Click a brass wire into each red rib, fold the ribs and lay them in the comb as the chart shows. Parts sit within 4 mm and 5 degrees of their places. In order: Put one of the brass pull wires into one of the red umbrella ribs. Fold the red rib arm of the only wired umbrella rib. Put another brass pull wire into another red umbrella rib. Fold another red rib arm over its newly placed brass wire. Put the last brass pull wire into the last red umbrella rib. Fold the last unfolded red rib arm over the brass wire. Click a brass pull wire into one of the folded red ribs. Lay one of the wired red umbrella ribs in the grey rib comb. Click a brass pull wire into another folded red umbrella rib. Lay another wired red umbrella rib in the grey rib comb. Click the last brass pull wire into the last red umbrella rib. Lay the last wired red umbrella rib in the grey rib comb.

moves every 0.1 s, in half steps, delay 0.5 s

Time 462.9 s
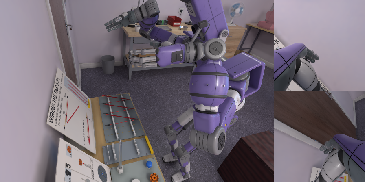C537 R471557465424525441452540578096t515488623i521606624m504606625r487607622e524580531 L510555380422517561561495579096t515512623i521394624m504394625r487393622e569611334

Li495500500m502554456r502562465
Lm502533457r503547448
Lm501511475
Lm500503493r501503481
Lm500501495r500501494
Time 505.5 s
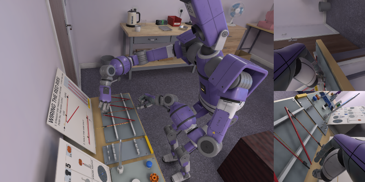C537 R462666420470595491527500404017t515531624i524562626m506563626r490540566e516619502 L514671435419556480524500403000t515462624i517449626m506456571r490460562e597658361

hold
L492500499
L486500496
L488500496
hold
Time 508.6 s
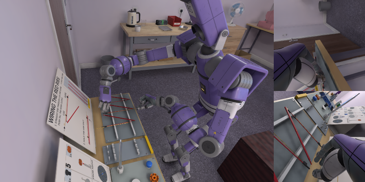C537 R462666420470595491527500404017t515531624i524562626m506563626r490540566e516619502 L515673435418554480524500403000t515462624i517449626m506456571r490460562e599659361

hold
hold
L498496500
L496494499
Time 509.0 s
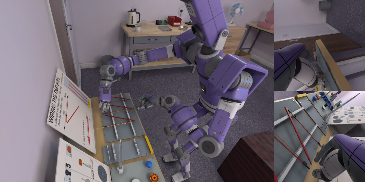C537 R462666420470595491527500404017t515531624i524562626m506563626r490540566e516619502 L514672435418554480524500403000t515462624i517449626m506456571r490460562e599658360

hold
hold
hold
L500500502
hold
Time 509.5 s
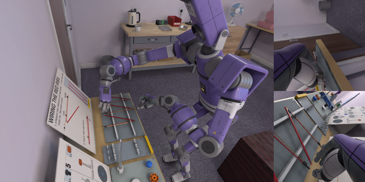C537 R462666420470595491527500404017t515531624i524562626m506563626r490540566e516619502 L514671435418554480524500403000t515462624i517449626m506456571r490460562e598658360

L500502502
hold
hold
hold
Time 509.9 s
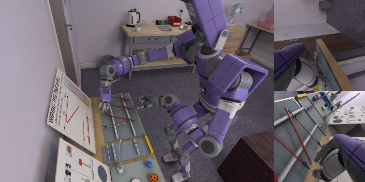C537 R462666420470595491527500404017t515531624i524562626m506563626r490540566e516619502 L514671435418554480524500403000t515462624i517449626m506456571r490460562e598658360

L500498500
L502498500
hold
hold
hold
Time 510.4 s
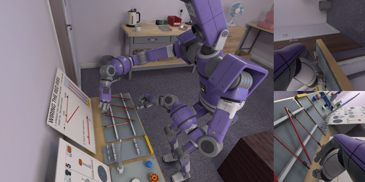C537 R462666420470595491527500404017t515531624i524562626m506563626r490540566e516619502 L514672435418554480524500403000t515462624i517449626m506456571r490460562e598658361

L498500498
L498502498
hold
hold
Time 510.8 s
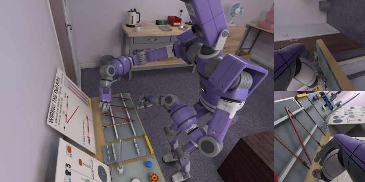C537 R462666420470595491527500404017t515531624i524562626m506563626r490540566e516619502 L514671435418554480524500403000t515462624i517449626m506456571r490460562e598658361

hold
L500498500
L500496500
hold
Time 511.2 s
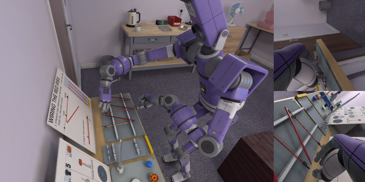C537 R462666420470595491527500404017t515531624i524562626m506563626r490540566e516619502 L514671435418554480524500403000t515462624i517449626m506456571r490460562e598658360

hold
hold
hold
L502502502
hold
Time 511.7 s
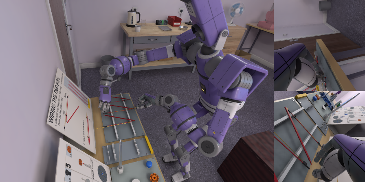C537 R462666420470595491527500404017t515531624i524562626m506563626r490540566e516619502 L514671435418554480524500403000t515462624i517449626m506456571r490460562e598658360

hold
hold
L500498500
hold
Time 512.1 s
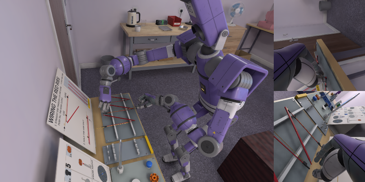C537 R462666420470595491527500404017t515531624i524562626m506563626r490540566e516619502 L514671435418554480524500403000t515462624i517449626m506456571r490460562e598658361

hold
hold
hold
L494498497
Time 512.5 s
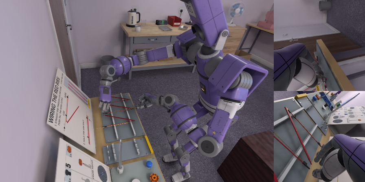C537 R462666420470595491527500404017t515531624i524562626m506563626r490540566e516619502 L514671435418554480524500403000t515462624i517449626m506456571r490460562e598658361

L488498496
hold
L496500499
L498504500
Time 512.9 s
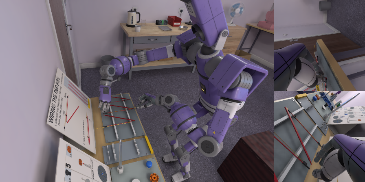C537 R462666420470595491527500404017t515531624i524562626m506563626r490540566e516619502 L514671435418554480524500403000t515462624i517449626m506456571r490460562e598658361

L498510498
L499518496
L499520496
L498512498
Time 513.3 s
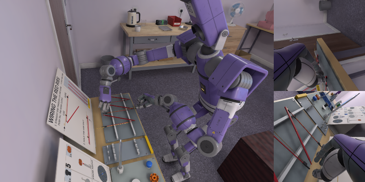C537 R462666420470595491527500404017t515531624i524562626m506563626r490540566e516619502 L512671434418554480524500403000t515462624i517449626m506456571r490460562e597658360

L500506500
hold
hold
hold
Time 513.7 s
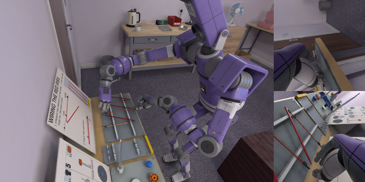C537 R462666420470595491527500404017t515531624i524562626m506563626r490540566e516619502 L512674434418554480524500403000t515462624i517449626m506456571r490460562e598658360

hold
R520500515501510492500e504494527 Lt500499500i500501500
R542498531501522482500 Lt500501500i500499500
R552498541501528478500
R553500539501528478500 Lt500501500i500498501
R553502539501530478500 Lt500501500i499496501
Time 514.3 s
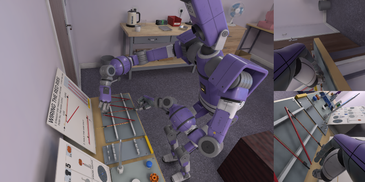C537 R462666420470595491527500404017t515531624i524562626m506563626r490540566e516619502 L512674434418554480524500403000t515462624i517449626m506456571r490460562e598658360

R551500538501528478500 L502498500t500502500i499495501
R551502538501528478500 L510492500500500498500t500505500i499491500m500500501r500500501
R547508536501526478500 L521482497501498494500t500504500m500500502r500500502
R531522523500518486500 L525468482502496486500t500502500m500500503r500500503
